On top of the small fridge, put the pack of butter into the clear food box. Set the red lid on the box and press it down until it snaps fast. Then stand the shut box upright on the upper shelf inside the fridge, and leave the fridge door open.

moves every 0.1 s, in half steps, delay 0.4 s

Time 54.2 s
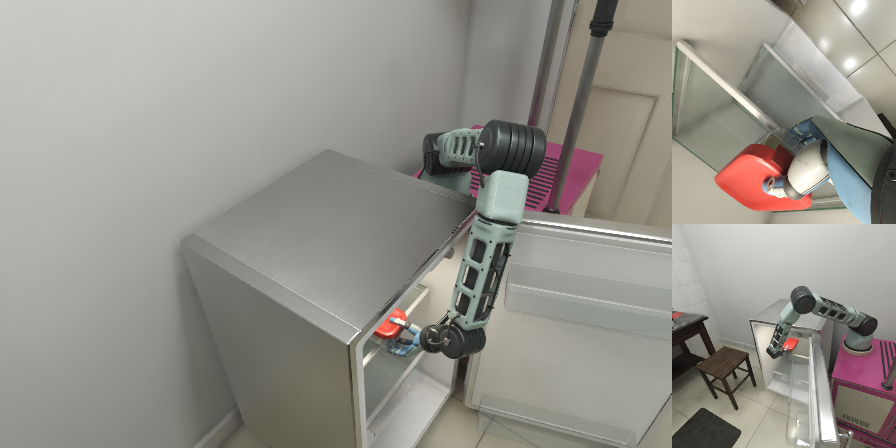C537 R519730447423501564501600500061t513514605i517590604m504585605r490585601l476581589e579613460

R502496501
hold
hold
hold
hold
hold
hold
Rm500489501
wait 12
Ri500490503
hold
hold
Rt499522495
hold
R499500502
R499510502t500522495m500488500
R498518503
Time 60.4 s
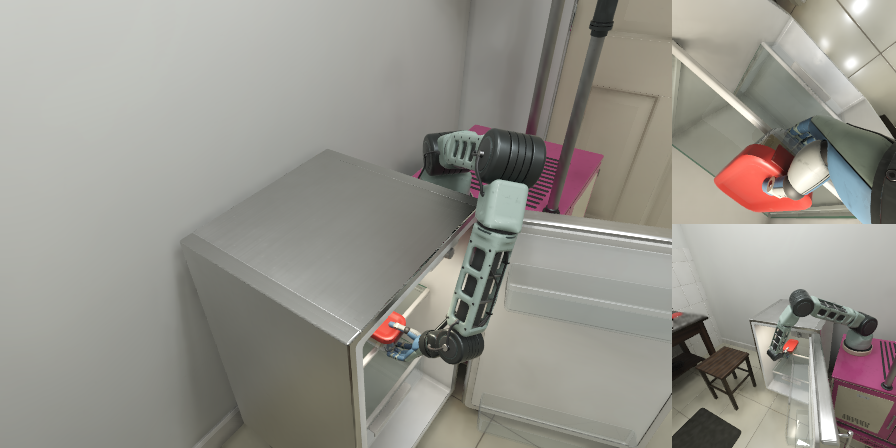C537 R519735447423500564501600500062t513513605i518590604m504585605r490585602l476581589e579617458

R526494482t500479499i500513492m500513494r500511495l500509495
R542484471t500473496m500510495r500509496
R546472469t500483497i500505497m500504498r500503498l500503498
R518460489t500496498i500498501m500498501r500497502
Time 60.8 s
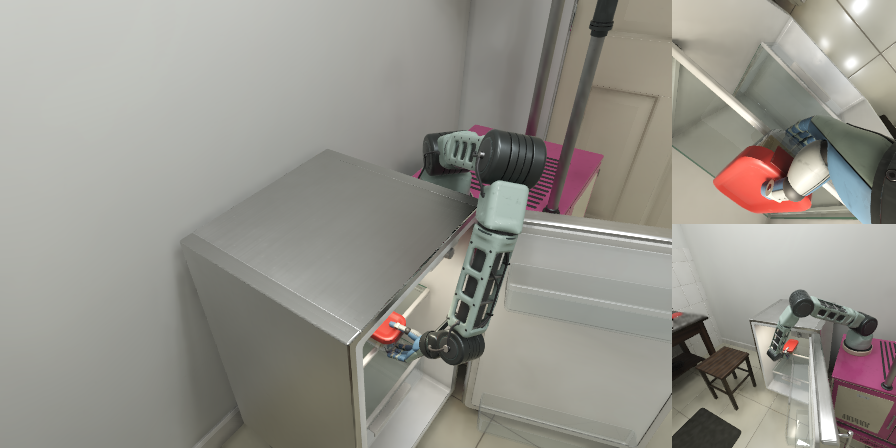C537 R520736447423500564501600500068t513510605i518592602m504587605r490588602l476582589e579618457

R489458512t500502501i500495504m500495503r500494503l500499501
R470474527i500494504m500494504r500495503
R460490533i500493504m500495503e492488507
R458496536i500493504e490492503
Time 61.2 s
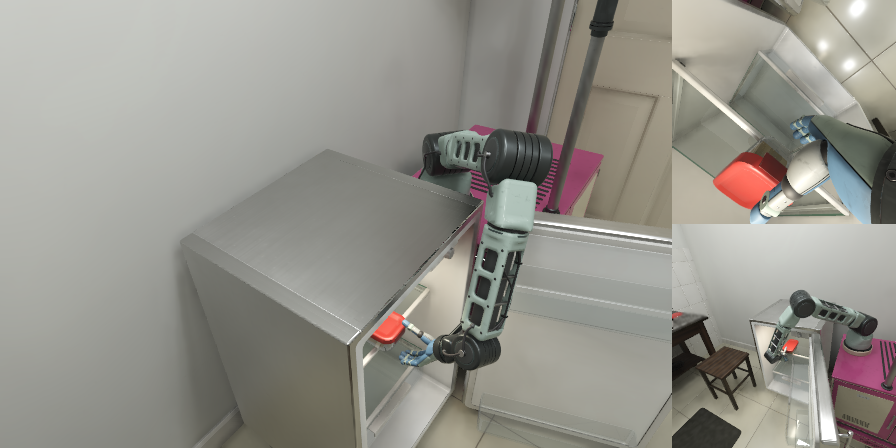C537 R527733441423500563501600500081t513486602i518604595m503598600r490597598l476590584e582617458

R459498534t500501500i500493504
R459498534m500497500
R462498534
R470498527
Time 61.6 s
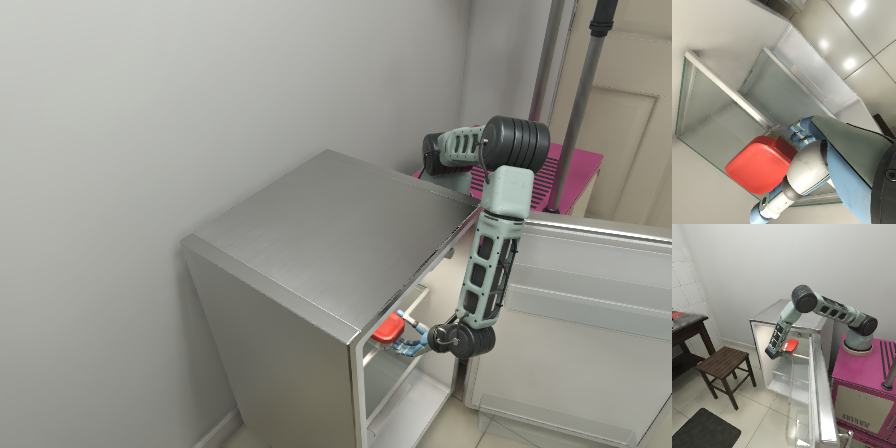C537 R522727445423500563501600500081t513488603i518597600m503593604r490591601l476589585e581611461

R478498519
R487498510m500499501
hold
hold
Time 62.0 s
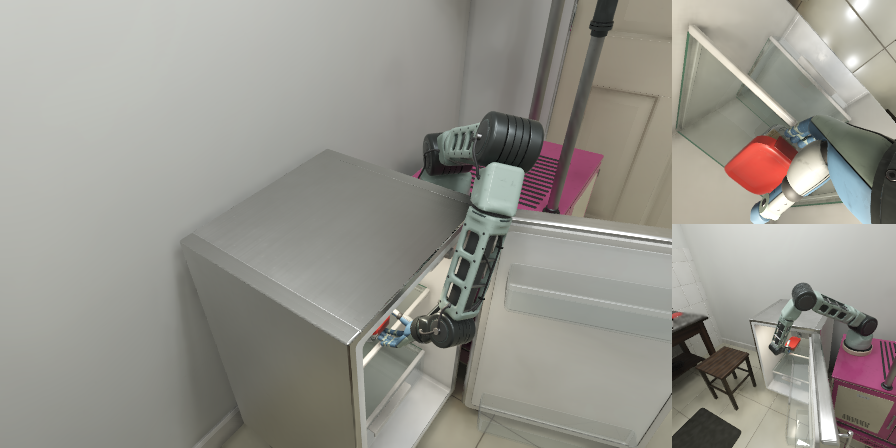C537 R513727453423500564501600500081t513489603i518590604m503591604r490591602l476589585e577610462

hold
hold
hold
hold
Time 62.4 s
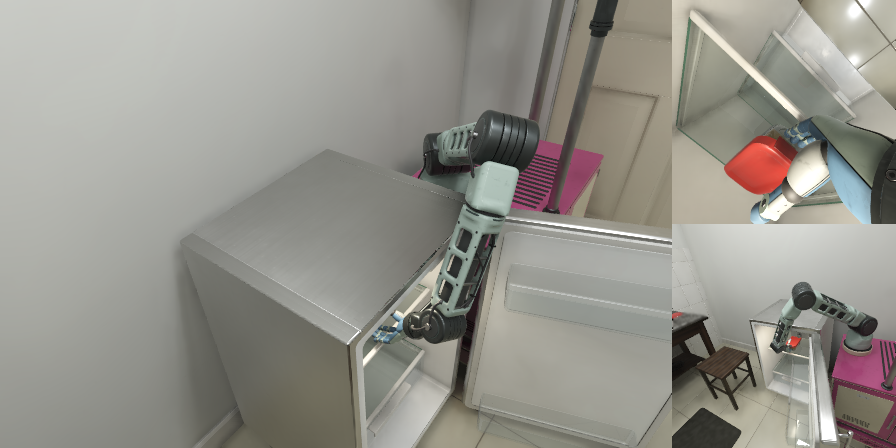C537 R510727455423500564501600500081t513489603i518590604m504590605r490591602l476589585e576609462

Rm499500500
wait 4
R510496493m500500499
R522496484
R540496470m501501500
R554494458
R568490446
R575486439
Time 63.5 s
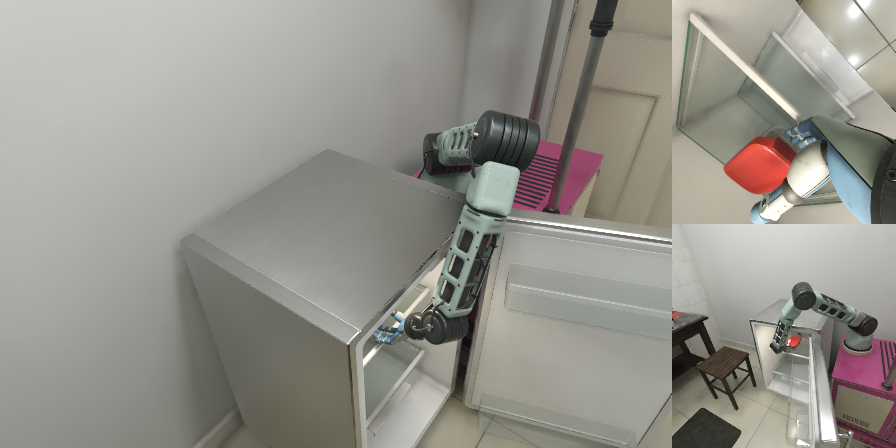C537 R512727454423500564501600500081t513489603i518590604m503590605r490591602l476589585e576609462

R574476441
R573466442
R564458448
R553456459
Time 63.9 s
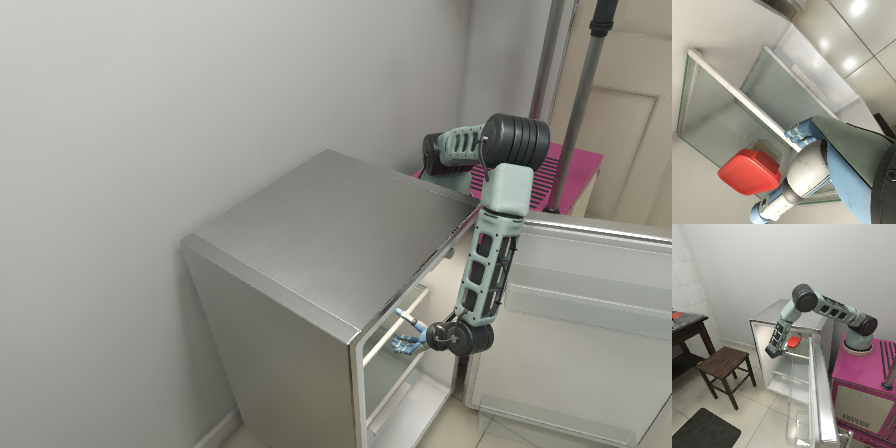C537 R524726443423500563501600500081t513489603i518590604m504591605r490591602l476589585e581611461

R539464472
R519478484
R508488493
R503494500
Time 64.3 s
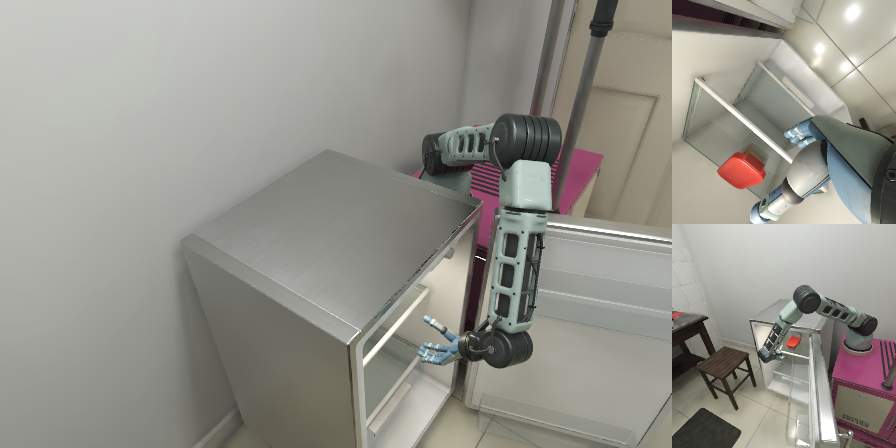C537 R539719431423500564501600500081t513489603i518590604m504591605r490591602l476589585e586611462

hold
hold
hold
hold
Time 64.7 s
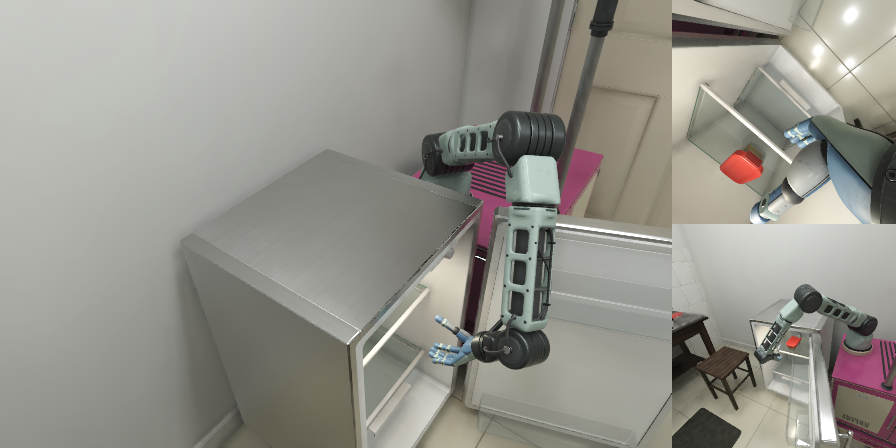C537 R543715428423500564501600500081t513489603i518590604m504591605r490591602l476589585e588610463

hold
hold
hold
hold
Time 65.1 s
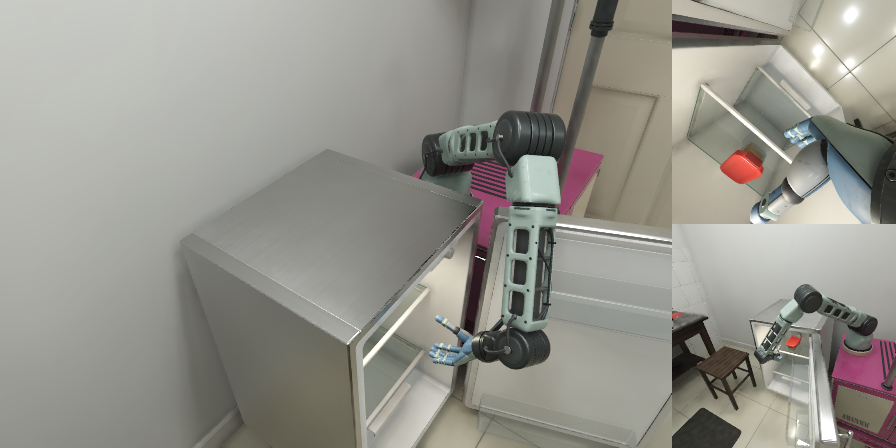C537 R543715428423500564500600500081t513489603i518590604m504591605r490591602l476589585e588609463

hold
hold
R499498502
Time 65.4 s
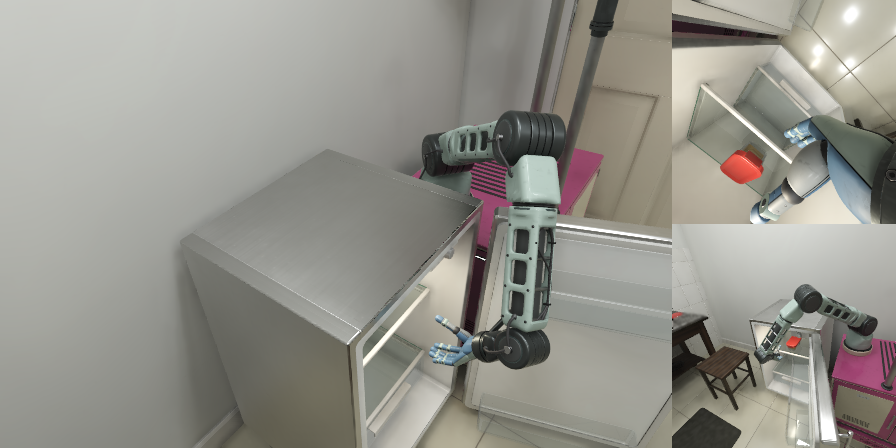C537 R543715428423500564500600500081t513489603i518590604m504591605r490591602l476589585e588609463

done
